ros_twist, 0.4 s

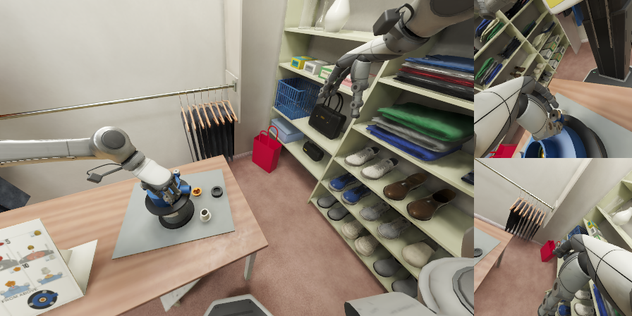R 499 -323 527, 0 0 -100, 100 0 0, 104, tips 9 -10 133, 25 112 135, 7 113 135, -11 113 131. L 476 190 232, 8 3 -100, 37 93 6, 28, tips 15 -29 134, 26 -73 135, 7 -73 135, -11 -44 71. Base. Camera 138 -11 699, 73 -10 -68, -13 -99 0

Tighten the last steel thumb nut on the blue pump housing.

right_twist: {linear: {x: 0.000, y: 0.000, z: 0.000}, angular: {x: 0.00, y: 0.00, z: 0.00}}
right_gripper: {position: 0.104}
right_thumb: {thumb_x: 0.000, thumb_y: 0.000, thumb_z: 0.000}
right_index: {index_x: 0.000, index_y: 0.000, index_z: 0.000}
right_middle: {middle_x: 0.000, middle_y: 0.000, middle_z: 0.000}
right_ring: {ring_x: 0.000, ring_y: 0.000, ring_z: 0.000}
left_twist: {linear: {x: 0.001, y: 0.002, z: -0.001}, angular: {x: 0.08, y: 0.03, z: -0.97}}
left_gripper: {position: 0.020}
left_thumb: {thumb_x: 0.000, thumb_y: -0.013, thumb_z: 0.002}
left_index: {index_x: 0.001, index_y: 0.015, index_z: 0.000}
left_middle: {middle_x: 0.000, middle_y: 0.001, middle_z: 0.001}
left_ring: {ring_x: 0.000, ring_y: 0.000, ring_z: 0.000}
cmd_vel: {linear: {x: 0.000, y: 0.000}, angular: {z: 0.000}}
